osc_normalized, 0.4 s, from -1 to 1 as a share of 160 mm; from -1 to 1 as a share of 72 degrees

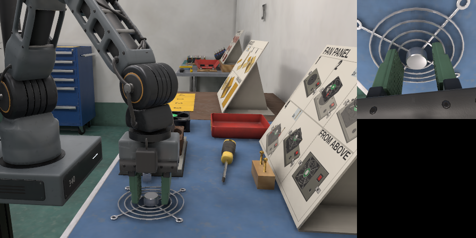R 413 -252 20, 0 0 -100, 100 2 0, 40. Base. Camera 503 -768 288, -8 97 -25, 100 9 1

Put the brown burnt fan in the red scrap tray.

[-0.004, 0.008, 0.125, 0.000, 0.000, 0.000, -0.06, 0.000, 0.000, 0.000]
